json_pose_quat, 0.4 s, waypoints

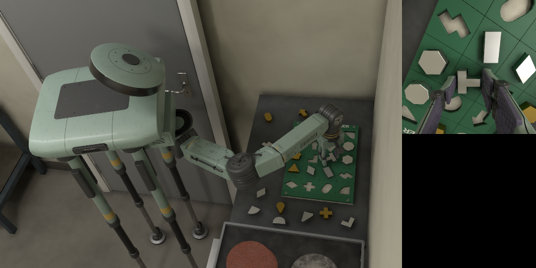R 776 -75 35, 0 0 -100, -96 -27 0, 43. Base. Camera 557 -1157 1578, -14 63 -76, 98 -2 -19
{"arm": {"position": [0.776, -0.075, 0.035], "rotation": [0.000, -0.796, 0.605, 0.000], "gripper": 0.043}, "base": [0.000, 0.000, 0.000]}

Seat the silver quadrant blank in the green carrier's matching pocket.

{"arm": {"position": [0.764, -0.082, 0.063], "rotation": [0.000, -0.784, 0.620, 0.000]}}
